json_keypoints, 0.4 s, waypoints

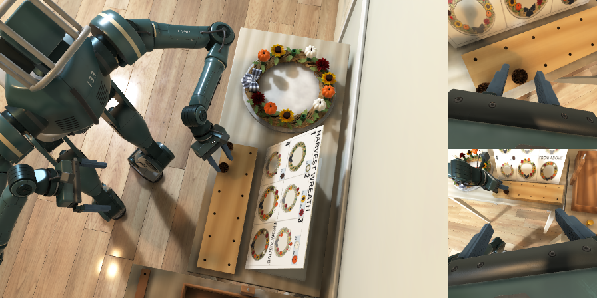R 357 -120 1127, 47 60 -65, 80 -59 3, 110. L 479 203 882, 57 -3 -82, -5 -100 0, 46. Base. Camera 854 -151 2336, -26 25 -93, 73 69 -2
{"right": {"points": [300.1, -192.7, 1204.0, 304.3, -81.8, 1124.5, 408.8, -159.1, 1128.6]}, "left": {"points": [410.7, 206.7, 980.7, 477.8, 170.5, 882.4, 480.9, 236.4, 882.4]}, "base": [0.0, 0.0, 0.000]}

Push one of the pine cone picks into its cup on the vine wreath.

{"right": {"points": [300.2, -192.7, 1204.2, 304.4, -81.9, 1124.7, 408.9, -159.1, 1128.8]}, "left": {"points": [410.8, 205.7, 931.9, 477.9, 169.4, 833.5, 481.1, 235.4, 833.5]}}
